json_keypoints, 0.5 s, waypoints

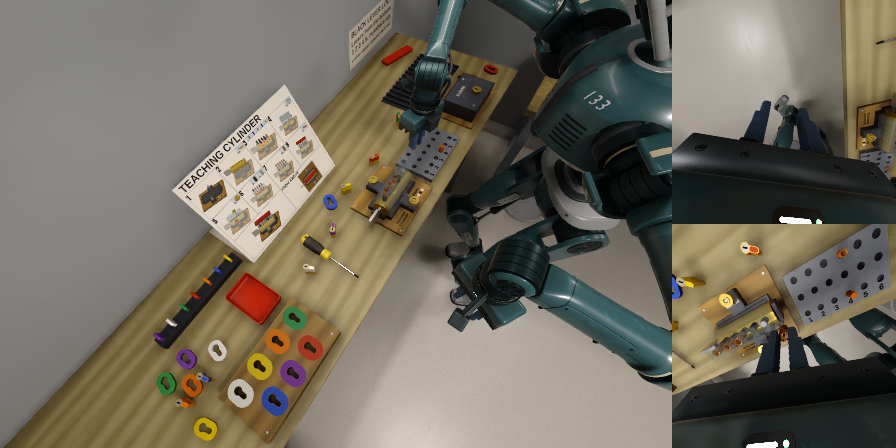R 423 -32 172, 0 -1 -100, -71 -71 1, 12. L 351 421 216, 0 0 -100, 50 -86 0, 36. Base. Camera 556 572 823, 9 -46 -88, -100 -7 -7
{"right": {"points": [423.1, -31.4, 291.5, 434.1, -20.7, 171.4, 411.3, -43.5, 171.6]}, "left": {"points": [351.5, 420.5, 335.7, 365.4, 396.7, 215.6, 337.1, 445.2, 215.8]}, "base": [0.0, 0.0, 0.000]}

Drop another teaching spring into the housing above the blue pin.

{"right": {"points": [458.2, 25.1, 275.6, 465.8, 32.1, 155.6, 451.4, 17.8, 155.5]}, "left": {"points": [351.5, 420.3, 335.5, 365.4, 396.3, 215.4, 337.0, 444.9, 215.6]}, "base": [0.1, 0.2, 0.000]}
